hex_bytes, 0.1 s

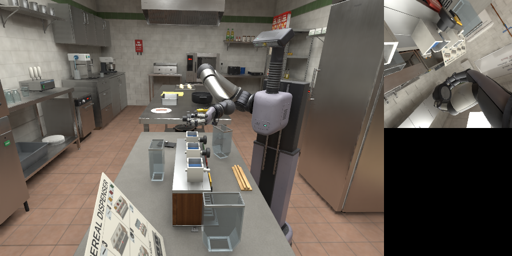R -5 257 852, -100 -1 -3, 3 17 -98, 33, tips 13 15 104, 20 61 105, 5 61 105, -8 36 47. Base. Camera 563, 1 33 94, 100 -2 0

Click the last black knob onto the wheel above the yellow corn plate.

86891E746800800800C4F800800800800800800800800800800800800800800800
